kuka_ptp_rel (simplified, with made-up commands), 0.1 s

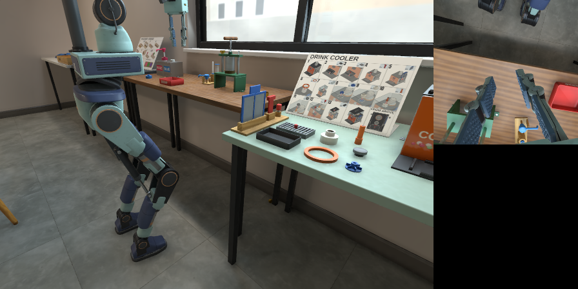R joints 5 -3 16 131 0 52 156, 339 57 1032, 1 -1 -100, -56 83 -2, 40. Torso joints 363. Base. Camera -201 -1029 1036, 53 74 -42, 82 -58 0

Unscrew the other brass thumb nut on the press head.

PTP_REL {A1 -0.17, A2 -0.01, A3 0.27, A4 -0.06, A5 -0.20, A6 0.12, A7 0.39}
